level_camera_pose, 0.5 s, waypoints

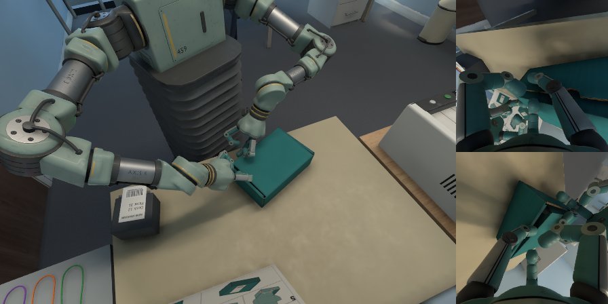R -12 618 359, 51 74 43, 56 -67 48, 10, tips 0 1 145, 16 9 108, -16 9 108. L -8 639 453, -42 84 -34, 63 54 55, 11, tips 0 0 147, 16 -9 108, -21 -9 110. Base. Camera 704, -6 81 58, 100 7 0
R497655340551574543556433548010t500500500i500500500m500500500 L498660363458584466563554555011t500500500i500500500m500500500 B500500500

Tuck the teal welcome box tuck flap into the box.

R497650340551575543557433548030t500467512i500500499 L499664362458584465563555555011m501500501
